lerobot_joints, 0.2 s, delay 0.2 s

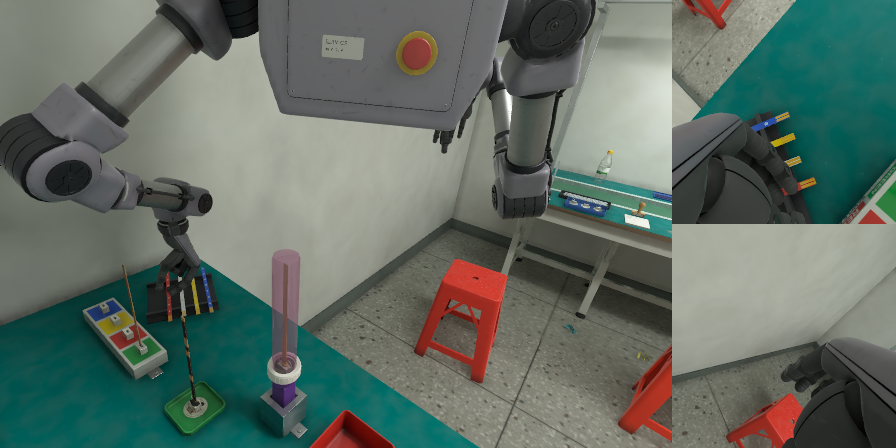R joints 18 16 125 -164 104 -170, 479 -200 415, 0 0 -100, 100 0 0, 96, tips 15 -12 123, 26 105 124, 5 106 125, -16 106 122, -40 102 103. L joints -47 32 114 25 -66 -31, 79 427 102, -47 41 -78, -55 56 62, 15, tips 15 -32 125, 22 -62 126, 5 -61 125, -11 -40 66, -27 -38 59. Torso joints 680. Base. Camera -568 -18 643, 89 8 -44, 13 -99 8
{"right_j1.pos": 17.5, "right_j2.pos": 16.4, "right_j3.pos": 124.8, "right_j4.pos": -163.8, "right_j5.pos": 104.0, "right_j6.pos": -170.3, "right_grip.pos": 100, "right_thumb_x.pos": 15.0, "right_thumb_y.pos": -12.0, "right_thumb_z.pos": 123.1, "right_index_x.pos": 25.9, "right_index_y.pos": 105.4, "right_index_z.pos": 124.4, "right_middle_x.pos": 5.0, "right_middle_y.pos": 106.3, "right_middle_z.pos": 125.3, "right_ring_x.pos": -16.1, "right_ring_y.pos": 106.2, "right_ring_z.pos": 121.7, "right_little_x.pos": -39.7, "right_little_y.pos": 102.0, "right_little_z.pos": 103.2, "left_j1.pos": -46.8, "left_j2.pos": 32.1, "left_j3.pos": 113.5, "left_j4.pos": 24.9, "left_j5.pos": -66.4, "left_j6.pos": -31.0, "left_grip.pos": 15, "left_thumb_x.pos": 14.9, "left_thumb_y.pos": -31.9, "left_thumb_z.pos": 124.6, "left_index_x.pos": 21.8, "left_index_y.pos": -61.9, "left_index_z.pos": 125.5, "left_middle_x.pos": 5.0, "left_middle_y.pos": -61.4, "left_middle_z.pos": 125.3, "left_ring_x.pos": -11.3, "left_ring_y.pos": -40.2, "left_ring_z.pos": 66.0, "left_little_x.pos": -27.1, "left_little_y.pos": -38.0, "left_little_z.pos": 59.1, "t1.pos": 679.7, "forward.pos": 0.0, "left.pos": 0.0, "turn_left.pos": 0.0}

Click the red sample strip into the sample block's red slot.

{"right_j1.pos": 17.5, "right_j2.pos": 16.5, "right_j3.pos": 124.8, "right_j4.pos": -163.8, "right_j5.pos": 104.0, "right_j6.pos": -170.3, "right_grip.pos": 100, "right_thumb_x.pos": 15.0, "right_thumb_y.pos": -12.0, "right_thumb_z.pos": 123.1, "right_index_x.pos": 25.9, "right_index_y.pos": 105.4, "right_index_z.pos": 124.4, "right_middle_x.pos": 5.0, "right_middle_y.pos": 106.3, "right_middle_z.pos": 125.3, "right_ring_x.pos": -16.1, "right_ring_y.pos": 106.2, "right_ring_z.pos": 121.8, "right_little_x.pos": -39.7, "right_little_y.pos": 102.0, "right_little_z.pos": 103.2, "left_j1.pos": -46.1, "left_j2.pos": 42.3, "left_j3.pos": 109.4, "left_j4.pos": 48.0, "left_j5.pos": -58.9, "left_j6.pos": -49.8, "left_grip.pos": 15, "left_thumb_x.pos": 15.0, "left_thumb_y.pos": -31.9, "left_thumb_z.pos": 124.6, "left_index_x.pos": 21.6, "left_index_y.pos": -61.9, "left_index_z.pos": 125.6, "left_middle_x.pos": 5.0, "left_middle_y.pos": -61.5, "left_middle_z.pos": 125.3, "left_ring_x.pos": -11.5, "left_ring_y.pos": -40.3, "left_ring_z.pos": 65.3, "left_little_x.pos": -27.4, "left_little_y.pos": -38.0, "left_little_z.pos": 59.2, "t1.pos": 679.7, "forward.pos": -0.1, "left.pos": -0.1, "turn_left.pos": 0.0}
